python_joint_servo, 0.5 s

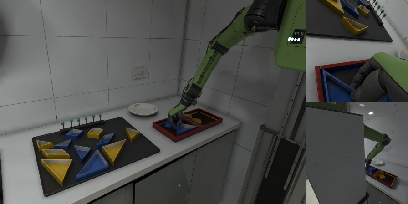R joints -57 54 99 -29 90, 147 -464 44, -13 13 -98, 75 -64 -18, 0, tips 14 39 124, 23 53 125, 6 53 125, -10 43 55. Torso joints 880. Base. Camera 791 243 550, -52 -77 -36, -84 54 6
arm.servo_j([-0.986, 0.945, 1.721, -0.503, 1.569])
arm.gripper.move(0.000)
arm.move_thumb(0.014, 0.039, 0.124)
arm.move_index(0.023, 0.053, 0.125)
arm.move_middle(0.006, 0.053, 0.125)
arm.move_ring(-0.010, 0.043, 0.055)
torso.move(0.880)
base.move(0.000, 0.000, 0.000)

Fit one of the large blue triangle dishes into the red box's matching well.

arm.servo_j([-0.951, 0.895, 1.691, -0.488, 1.514])
arm.move_thumb(0.014, 0.055, 0.117)
arm.move_index(0.022, 0.047, 0.123)
arm.move_middle(0.006, 0.046, 0.121)
arm.move_ring(-0.010, 0.043, 0.056)
